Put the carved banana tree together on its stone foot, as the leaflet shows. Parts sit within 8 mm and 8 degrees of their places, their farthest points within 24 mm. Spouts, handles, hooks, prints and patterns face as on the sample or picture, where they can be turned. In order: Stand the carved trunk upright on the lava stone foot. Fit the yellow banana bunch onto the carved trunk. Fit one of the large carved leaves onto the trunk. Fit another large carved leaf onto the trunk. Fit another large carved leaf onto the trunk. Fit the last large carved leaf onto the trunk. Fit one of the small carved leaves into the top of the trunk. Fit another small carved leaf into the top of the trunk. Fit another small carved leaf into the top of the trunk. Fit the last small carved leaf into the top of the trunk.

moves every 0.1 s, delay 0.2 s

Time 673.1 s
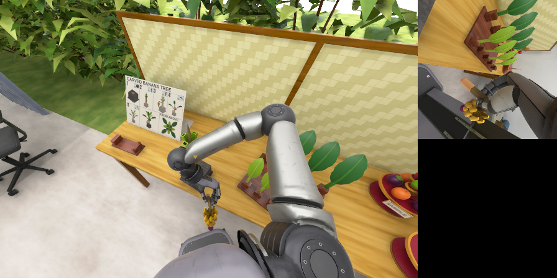C552 R495631282499583445598513518008t513528604i518549605m504548605r489544602e540563313

R461479514516519494500
R462480515516519494500
R464481516516520494500
R465482517515520494500
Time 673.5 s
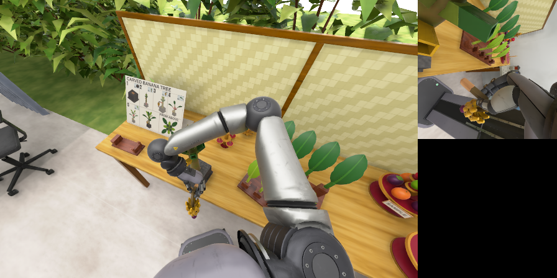C552 R481624288495593463600504496008t513528604i518549605m504548605r489544602e526556312

R468483518515520494500
R472486518513518495500
R478490519512516496500
R487495519509512497500
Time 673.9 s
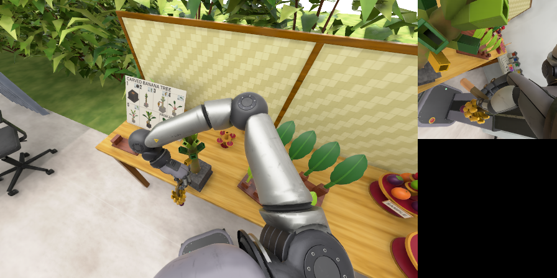C552 R471619294495597478597500477008t513528604i518549605m504548605r489544602e519553310

R494500518507509498500
hold
R500501507
R500500502
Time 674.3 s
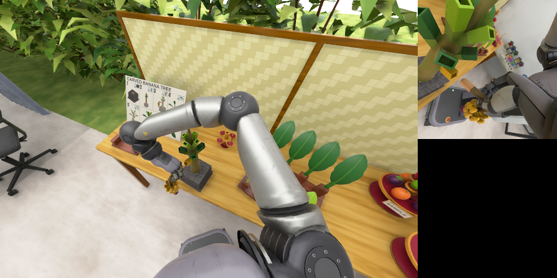C552 R466617300497599490593499463008t513528604i518549605m504548605r489544602e514551308

hold
hold
hold
hold
hold
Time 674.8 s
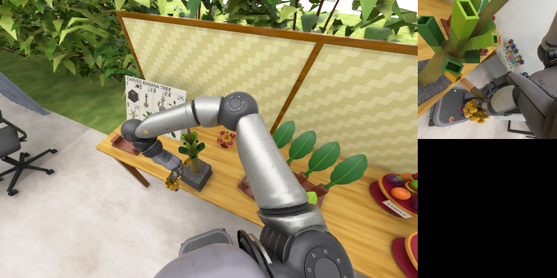C552 R466617302497600491592499461008t513528604i518549605m504548605r489544602e514552308

hold
R500499498
hold
hold
R500499498t499510497m499497499r500499500
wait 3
R500500500501501502500
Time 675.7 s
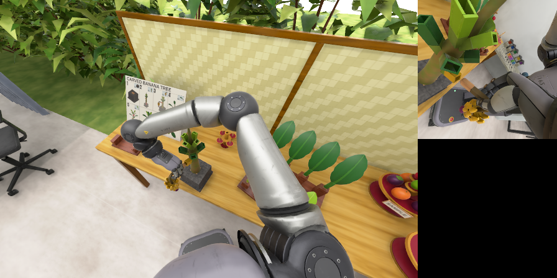C552 R466617302497600491592499461008t513528604i518550605m503548605r489544603e514552308

R501501501501502504500
R501501502501502504500
R502501502
R502502503
R502502503
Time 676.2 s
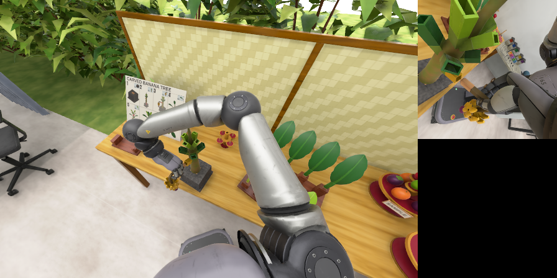C552 R466618303494600492591503459008t513528604i518550605m503548605r489544603e516551309

R503503504
R503502504
hold
hold
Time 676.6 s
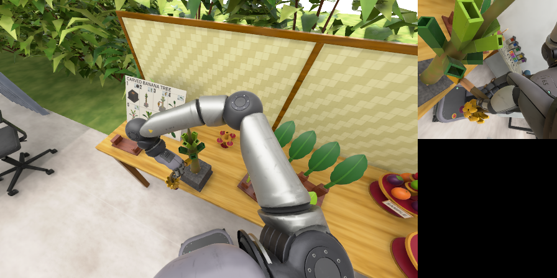C552 R467619304493599492591503459008t513528604i518550605m503548605r489544603e517552309

hold
hold
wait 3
R502499502498500501500t500514495i500493497m501495497
R504500505497500501500t500516494i500492497m501494497
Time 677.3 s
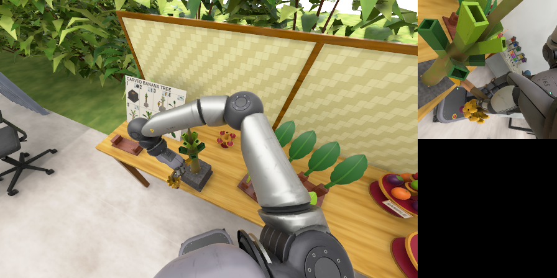C552 R467619305493599492591503459008t513528604i518550605m503548605r489544603e517552309

R505501508496500501500r501498499
R506502509t500516494
Rr501497499
R503502505
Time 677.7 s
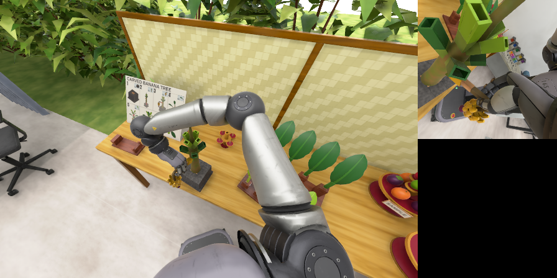C552 R468619306492599489591503459007t513529604i518549605m503548605r489544603e518553310

hold
hold
hold
hold
hold
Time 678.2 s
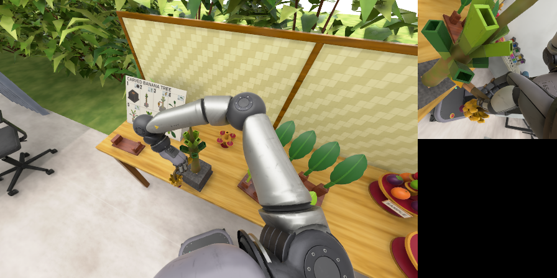C552 R469620307492599488591503459007t512529604i518549605m503548605r490544603e519553310

R502501502499502501500
R502501503498504502500t502516494
R504503505
R505504508
R506506509
R506507510
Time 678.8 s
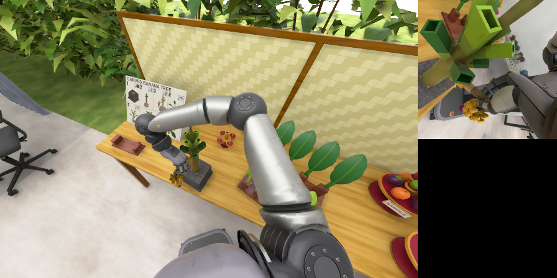C552 R469620308490599487590503456007t512528604i518549605m503548605r490544603e521554311

R506507510
R506507509t503517494i499493498
R505505507
hold
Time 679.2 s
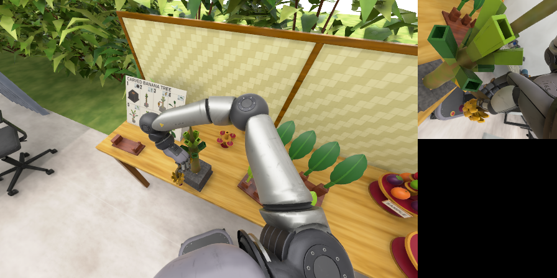C552 R471621310490599487590503456007t512528604i518549605m503548605r490544603e521555311

hold
hold
hold
hold
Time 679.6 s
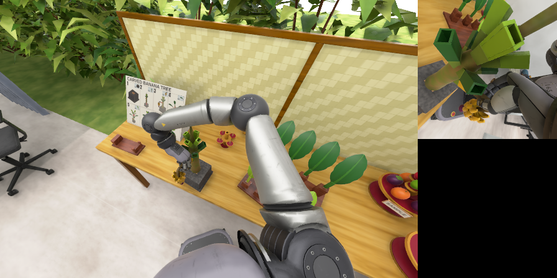C552 R471622311490599487590504456007t512528604i518549605m503548605r490544603e522555312

Rt505517494
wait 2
R501501501500501500500t502509498i500496499m500497499r500499499
R500501500499501500500t499500500i500500501m500499500r500501500
R500500499499502501500t500499500i500502500m500502500r500502500
R499498498t500498500i500503500m500503500r500503500
R499488498499501501500t501497499i500504499m500504499r500504500
R499476498t501493500i500508500m500509500r501507499
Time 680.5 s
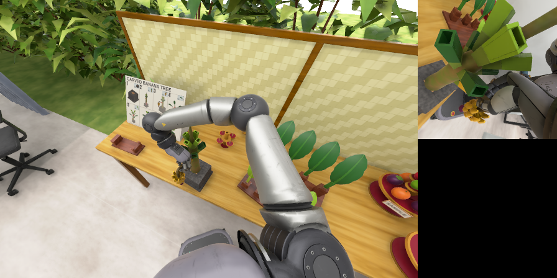C552 R471622311489598486589504455011t511526605i518550605m503549605r490545603e522555311

R499465499i500508500r500510499
R501458499t500497500i500504500m500505500
R508452497499497503500m500501500r499506500
R517450496499494506500
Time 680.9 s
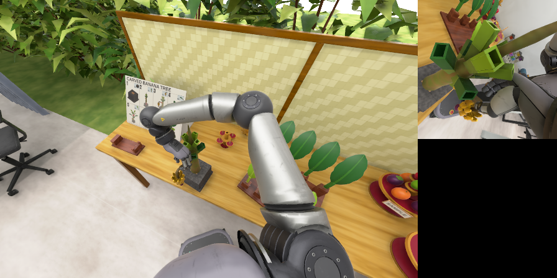C552 R471615311488598486589504455025t512520604i518558605m503558605r490554602e523553311

R530458495498489511500e545474494
R540470495498486515500e557476491
R547485498497483517500e565485490
R550495503497481518500
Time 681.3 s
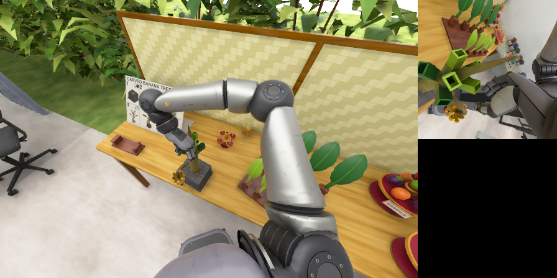C552 R478600310480597483592512463025t512520604i518558605m503558605r489558602e535544308

R552503512497479517500
R554508520498478516500e562512485
R556511528498478514500e555513483
R557514535498477513500e549515482
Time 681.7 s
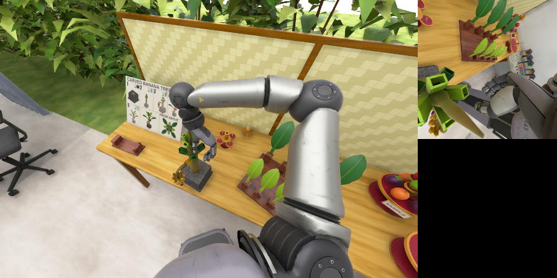C552 R492600312468591475594527480025t512520604i518558605m503558605r489558602e551543306

R557516540498477511500e542519484
R558517545498476510500
R557517547499476508500
R558518548499476506500
